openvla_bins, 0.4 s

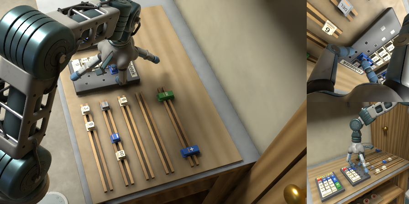R -110 -92 1040, -14 43 89, -31 -87 38, 29, tips 0 -24 157, 124 0 138, 0 23 155, -124 0 138. Camera 865, 10 -57 -82

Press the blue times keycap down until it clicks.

129 123 120 128 128 128 48 128 128 128 128 128 128 128 128 129 128 128 128
